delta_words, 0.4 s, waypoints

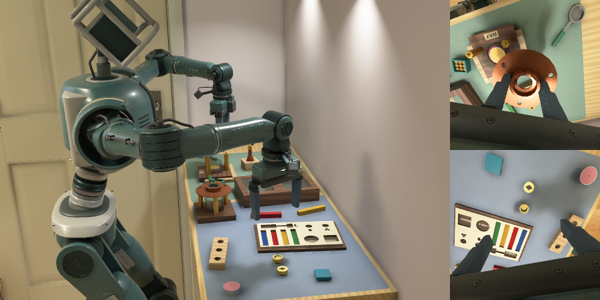R 105 587 1240, -1 100 1, -84 0 -54, 110. L -25 595 1885, -1 100 1, 38 -1 92, 46. Base. Camera 1594, -1 33 94, 100 3 0

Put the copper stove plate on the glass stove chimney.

R right 0 tipaway 0 L left 31 down 14 near 55 ccw 23 close 5 B500500500
